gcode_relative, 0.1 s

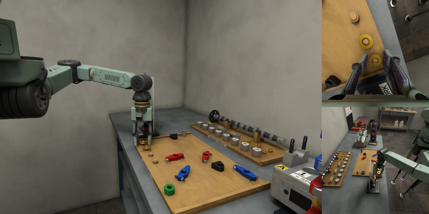R 605 -69 34, 0 0 -100, -62 78 0, 42. Base. Camera 138 -583 327, 73 65 -21, 66 -75 0

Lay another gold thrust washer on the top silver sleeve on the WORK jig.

G91 G1 X0.0 Y0.0 Z0.0 A0.0 B0.0 C0.0 S30.5
